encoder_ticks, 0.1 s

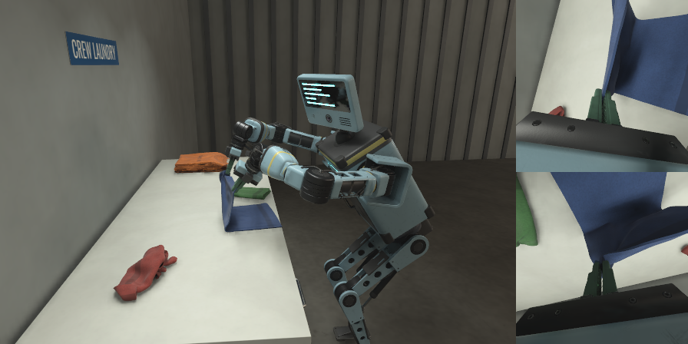R joints 137 26 -87 81 85 -86 -123, 649 -130 1007, 38 5 -93, 2 100 6, 5. L joints 132 34 -85 101 75 -69 -20, 622 85 994, 55 -29 -79, -83 -9 -55, 4. Torso joints 323. Base. Camera 651 1460 1489, -9 -95 -29, -100 10 -2
3607,2346,1056,2969,3013,1068,647,5,3555,2438,1075,3193,2901,1264,1822,4,323,0,0,2048

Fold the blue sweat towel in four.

3603,2331,1057,2932,3010,1073,625,4,3550,2425,1078,3156,2905,1271,1794,6,323,-11,-4,2051
